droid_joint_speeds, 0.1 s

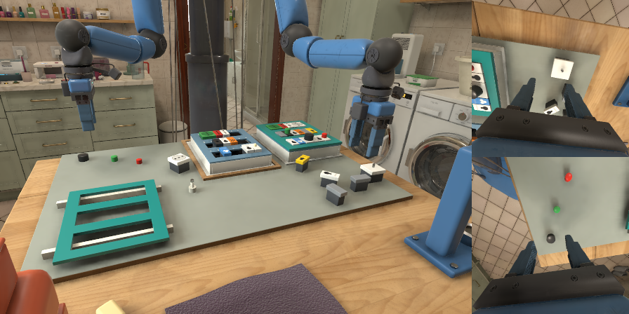R joints 29 -12 115 0 -103 49, 325 -353 123, 1 0 -100, 98 20 0, 58. L joints 19 16 78 0 -95 -99, 511 361 101, 0 -1 -100, 98 17 -1, 58. Torso joints 830. Base. Camera 1164 -70 386, -90 14 -41, 14 99 2

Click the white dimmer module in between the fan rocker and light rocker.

[0.02, 0.00, 0.00, 0.00, 0.00, -0.02, 0.39, 0.08, 0.15, -0.45, 0.00, 0.30, -0.09, 0.39, 0.000, 0.000, 0.000, 0.00]
